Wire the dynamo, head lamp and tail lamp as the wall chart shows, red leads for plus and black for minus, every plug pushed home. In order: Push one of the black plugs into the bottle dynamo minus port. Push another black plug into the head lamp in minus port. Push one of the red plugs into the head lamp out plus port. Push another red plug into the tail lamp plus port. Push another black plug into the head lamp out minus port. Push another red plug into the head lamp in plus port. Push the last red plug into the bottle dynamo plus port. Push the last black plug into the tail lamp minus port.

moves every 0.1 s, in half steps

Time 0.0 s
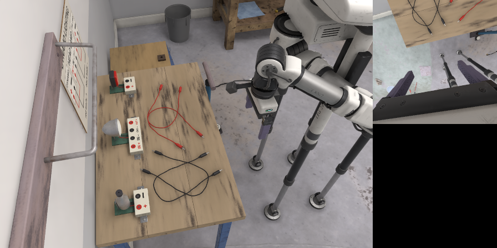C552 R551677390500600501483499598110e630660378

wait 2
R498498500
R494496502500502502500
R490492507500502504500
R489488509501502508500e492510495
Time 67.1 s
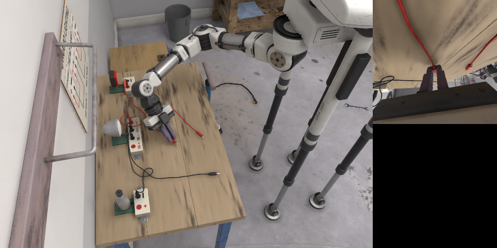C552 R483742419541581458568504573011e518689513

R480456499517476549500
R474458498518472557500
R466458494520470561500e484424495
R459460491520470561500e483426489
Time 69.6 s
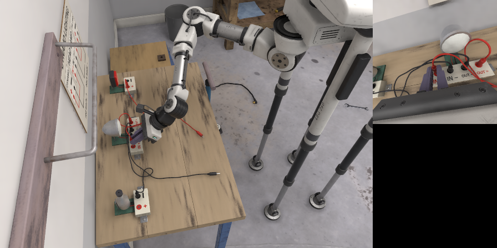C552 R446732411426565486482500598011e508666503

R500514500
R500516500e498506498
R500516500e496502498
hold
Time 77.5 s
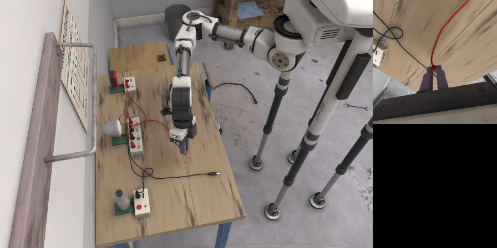C552 R495730395498598478542521588011e507668501

R446480409517474549500
R442482410517474551500e460442378
R442486410517474551500
R440486410517474549500
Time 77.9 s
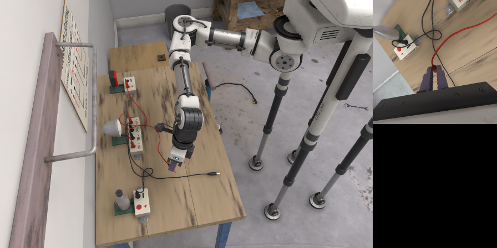C552 R485727379471595485521521595011e498658477

R438490412517474549500
R434492412517474549500e495474386
R430498416517474549500e499482398
R425502421517474549500e504492404
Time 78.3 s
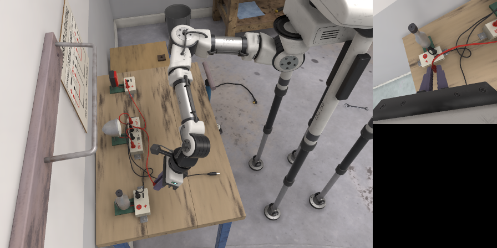C552 R471725359441580488495511599011e496653455

R426510435517476545500e505504422
R433516452514482537500e504512444
R446520473510488525500e502518468
R463520488e501514484
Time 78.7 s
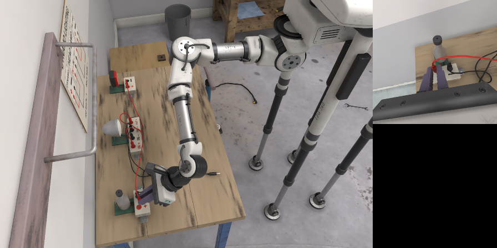C552 R460727349426566486482501598011e497654442

R478516499
R490508503
R496504502500500500500
hold
hold
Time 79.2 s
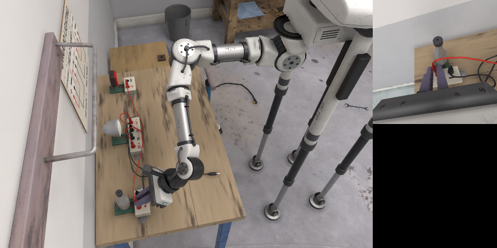C552 R457729349425565486481500598011e497656441

hold
R498508502
R498518504
R498522504
R500520502
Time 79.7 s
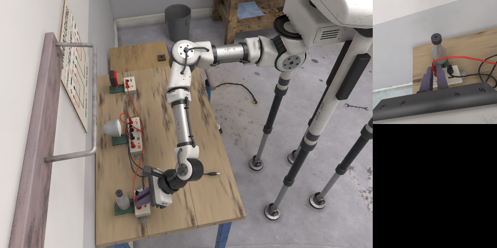C552 R457732350426565486482500598011e497658441

R500516500
R502516500
R500516500
R500514500
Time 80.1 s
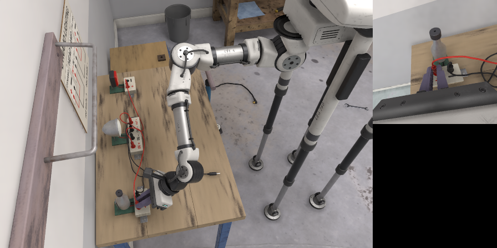C552 R457735349425565486481500598011e497660441

R498512500
Re502496494
hold
hold
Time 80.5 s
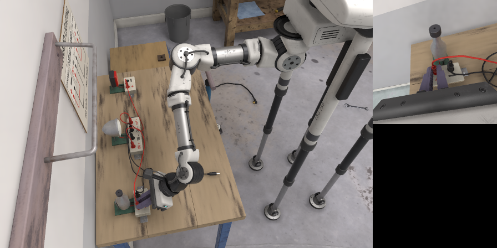C552 R457736349426565486481500598011e497659440

hold
R500510500
R500518500
R500526500
R498530500
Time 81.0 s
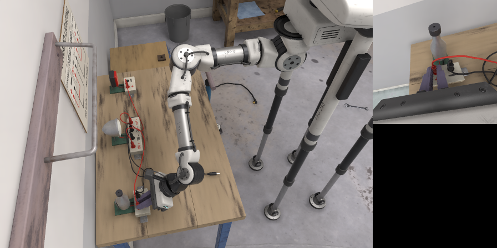C552 R457737349425564486482500598011e497661440

R498532502
R500522502
R500510502
R500498502
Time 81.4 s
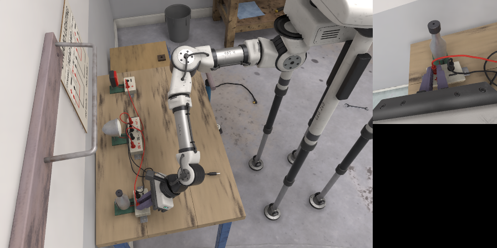C552 R457738349424564485481501598011e497662440

R500496502
hold
hold
R500496500500500500515
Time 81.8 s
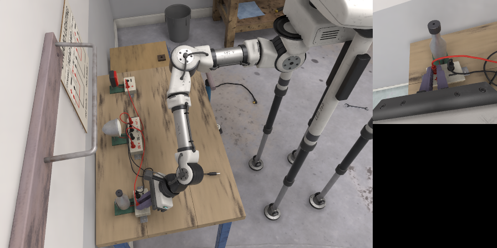C552 R457738349426565486481500598011e497661441

hold
hold
hold
hold
hold
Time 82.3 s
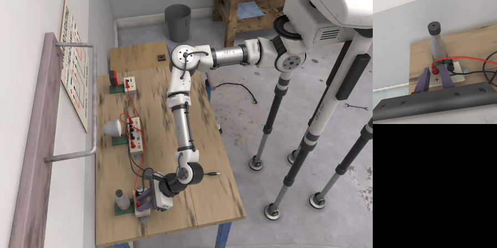C552 R457737350426565486481500598026e497661441

R504496502
R510490503
R522482507502500498500e500480506
R539472509501500492500e501472510
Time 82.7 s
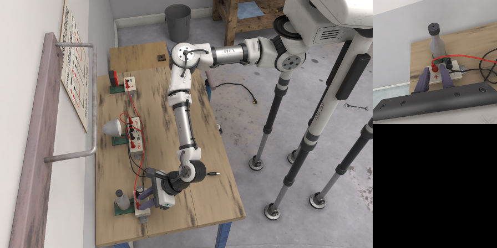C552 R460734350426566486481500598026e497660441

R555468516503502478500e500468524
R568470526503504458500e498470538
R574476533506504441500e497480546
R579480539506504433500e497488548
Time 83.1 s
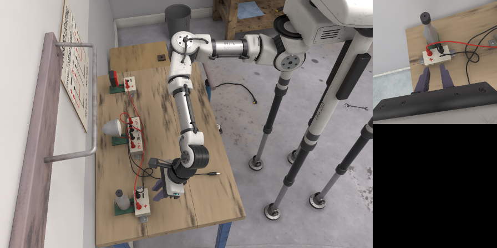C552 R474729356448585490484502599026e497654448

R581484543508504431500
R581488547508504431500
R581492549508506431500
R580496553506506431500e497534544
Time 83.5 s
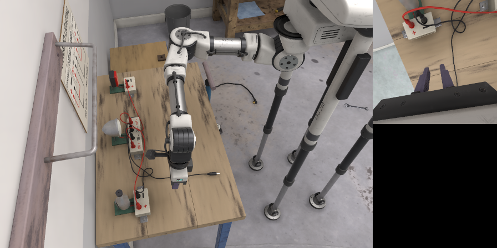C552 R489727366491599496489503599026e496656457

R580500553506506431500
R578504555508504431500
R576512551508504431500
R571520549506504433500e504572534
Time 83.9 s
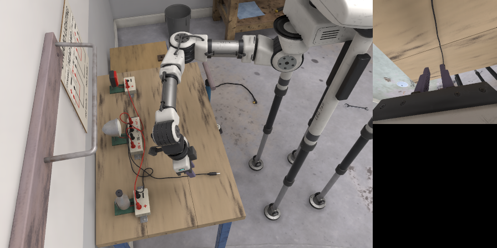C552 R504728376536593500494502600026e496666465

R563528542506504439500e506570526
R550532531505504450500e507564516
R533534520504504464500e507558508
R519526511503502480500e504534500
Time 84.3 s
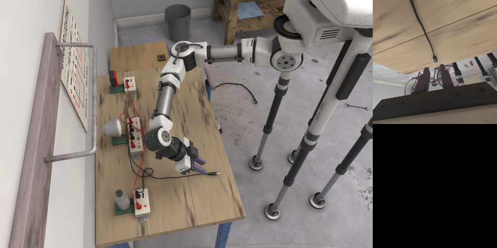C552 R513734382562578501497501600026e497679469

R508520503501500492500e502516498
R504510500
hold
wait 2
R502504500
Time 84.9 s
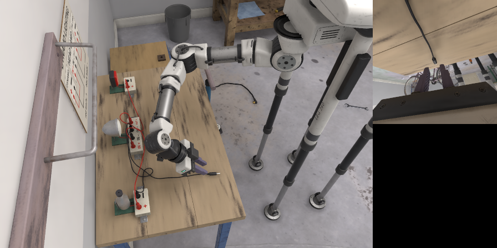C552 R514736382564577502497501600026e497681469

R508512499
R518522501
R526532500502498498500
R528538500
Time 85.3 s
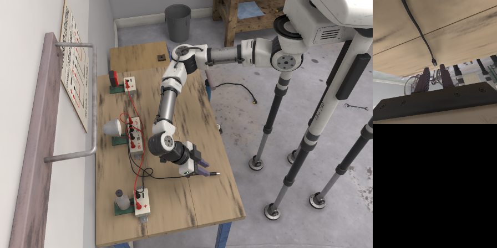C552 R517740382564577502496500600026e498684469

R528538500
R520528501
R512518501
R506508500
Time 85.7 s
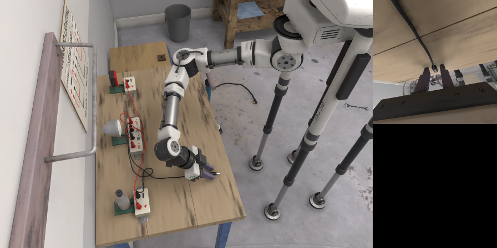C552 R521746382565576503496500600026e498687469

hold
hold
R504504502500500500474
hold
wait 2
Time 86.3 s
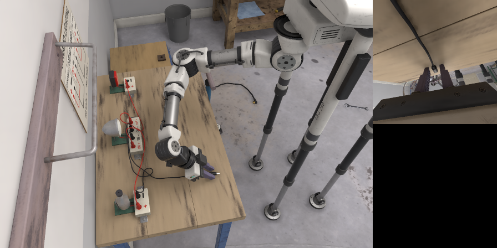C552 R522746383564577503496500600018e498687470

R502504500
hold
R502502500
R500496500
R498484502500500504500
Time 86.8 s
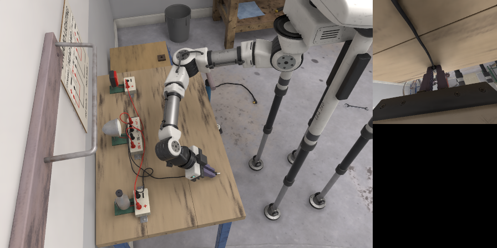C552 R522746383564576503496500600010e498687470

R494466504499498508500e494468506
R488452507497498518500
R479440511498498528500
R469432518497498538500
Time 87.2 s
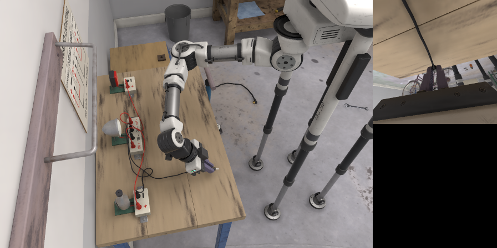C552 R520739384558582502495501600010e497679472

R460424527495496544500
R454422533495496548500e509402544
R448420537495496550500e513402545
R444422540495496552500
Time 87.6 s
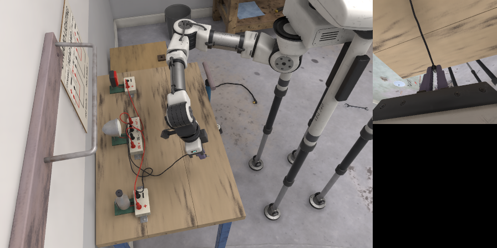C552 R510722390525597500492502600010e499661481

R441420544495496552500
R441428548495496550500
R439426550495498550500
R437430552495498550500e546436563
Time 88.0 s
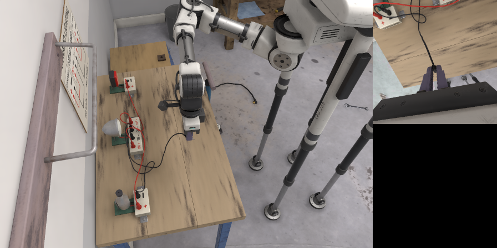C552 R498706399490599496488503599010e505647492

R437430554495496552500
R436432558495496552500
R438432560495496552500
R436436562495496552500
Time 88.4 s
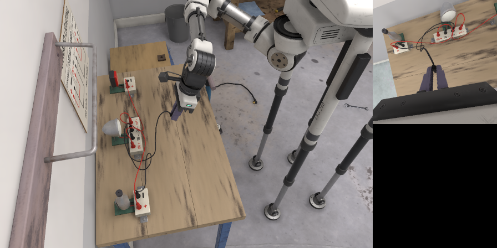C552 R486692410456589491485502599010e515638506

R436438564495496552500e567486576
R438440568495498546500e569496574
R441442572495498540500e571508572
R443446574496498528500e566518566
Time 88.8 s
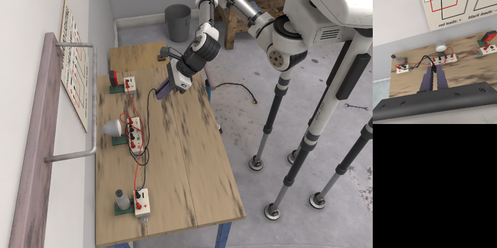C552 R475681422433573488482501598010e529637521

R445454578e564518558
R445458582e557518548
R447464584e553518543
R449468585500500502500e551520539
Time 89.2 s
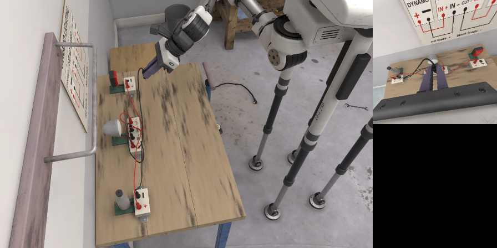C552 R464672437426566486481500598010e540640531

R452474587e546522533
R455478585e542522529
R461484581e535518522
R468490568e529516518
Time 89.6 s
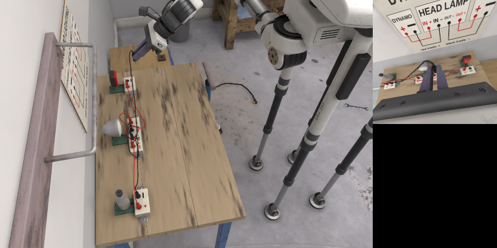C552 R453667456426566486481500598010e549644537

R474496556e521514513
R481500541
R488500529
R495500514
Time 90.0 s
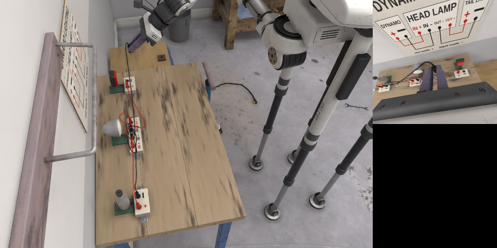C552 R449666465426566486481500598010e552647539

hold
hold
hold
hold
hold
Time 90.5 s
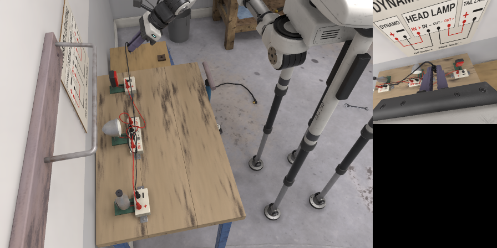C552 R448666466426566486481500598010e552647539

R498500506
R499502512
R496504524498500500500
R494508532
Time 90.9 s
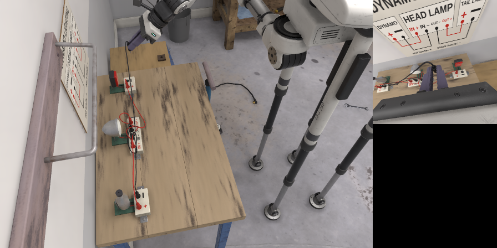C552 R448667469426565486481500598010e553649540

R491514547e523520513
R492522555e527518512
R488532563
R488542565
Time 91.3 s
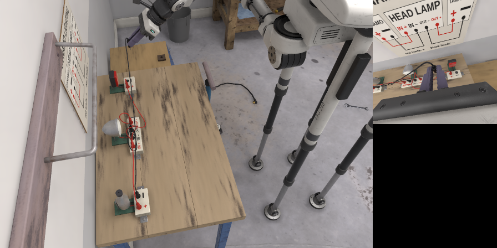C552 R446671478426565486481500598010e558653542

R486552563
R486556559e523540511
R486562555500502500500e521540509
R487566547e514540505
